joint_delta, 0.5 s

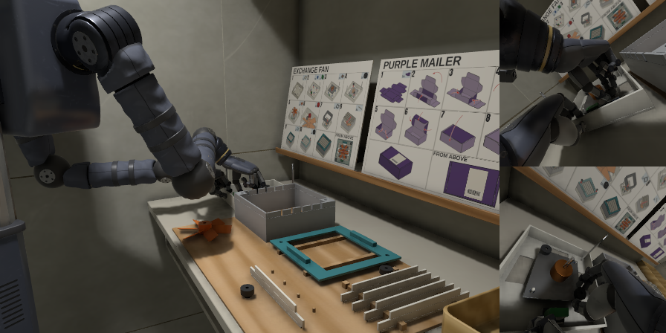R joints 21 16 -36 94 -21 -101 86, 532 -232 842, 8 -12 -99, 51 -85 14, 23, tips 16 28 124, 24 64 125, 7 67 126, -10 40 63, -21 39 58. L joints 12 -6 -49 78 -43 -36 54, 524 -139 823, 46 -19 -86, -81 29 -50, 0, tips 13 -52 119, 16 -62 124, 7 -45 63, -10 -43 56, -22 -42 51. Torso joints 772. Base. Camera -427 -875 1189, 81 54 -22, 55 -83 -3

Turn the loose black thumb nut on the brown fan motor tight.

R476791433617845982112505t499498500i500504500m500501499r500500502l500500501 L501500502488501502503500t512473481i515554458r500500500l500500500 T499 B500500500
